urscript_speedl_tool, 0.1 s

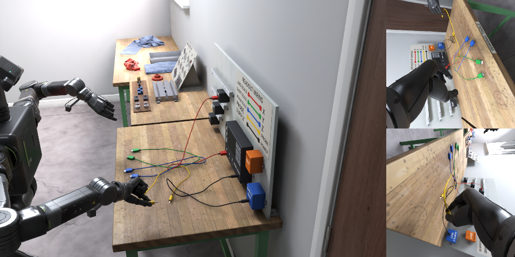R -186 807 1044, 72 68 12, -16 -1 99, 1, tips 13 36 125, 16 58 126, 6 45 62, -10 43 56, -22 42 51. L -408 714 1584, 61 71 35, -50 0 87, 19, tips 15 -23 125, 15 -70 126, 7 -44 74, -10 -40 66, -22 -39 59. Base. Camera 908, -1 44 90, 100 3 0

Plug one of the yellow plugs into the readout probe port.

speedl(in_tool([0.005, -0.010, -0.010, 0.00, 0.00, 0.00]), a=5) # right
rq_move(255) # right
set_thumb([0.000, 0.000, 0.000]) # right
set_index([0.000, 0.000, 0.000]) # right
set_middle([0.000, 0.000, 0.000]) # right
set_ring([0.000, 0.000, 0.000]) # right
set_little([0.000, 0.000, 0.000]) # right
speedl(in_tool([0.005, -0.004, -0.014, 0.00, 0.00, 0.00]), a=5) # left
rq_move(205) # left
set_thumb([0.000, 0.000, 0.000]) # left
set_index([0.000, 0.000, 0.000]) # left
set_middle([0.000, 0.000, 0.000]) # left
set_ring([0.000, 0.000, 0.000]) # left
set_little([0.000, 0.000, 0.000]) # left
set_base([0.023, 0.022, 0.00])
